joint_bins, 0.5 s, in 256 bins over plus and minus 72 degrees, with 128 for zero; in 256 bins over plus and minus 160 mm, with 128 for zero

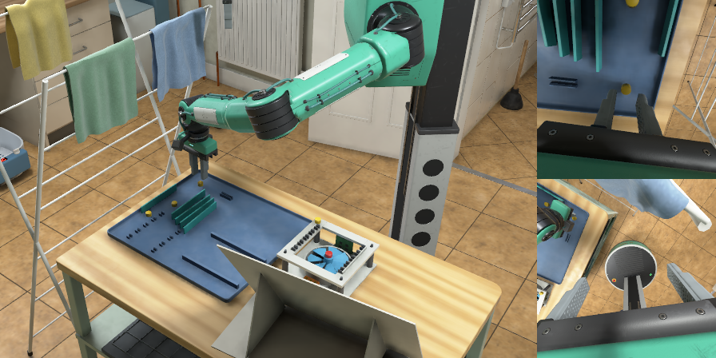R joints 108 25 -85 105 -71 97 -98, 500 -39 1297, 0 0 -100, 0 -100 0, 110. L joints 78 34 -106 91 79 -68 106, 596 172 910, 0 0 -100, 72 -69 0, 28. Torso joints 779. Base. Camera 503 1781 2018, -5 -82 -58, -100 6 1

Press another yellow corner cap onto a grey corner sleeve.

128 128 128 128 128 128 128 255 125 126 125 124 126 133 127 65 129 128 128 128
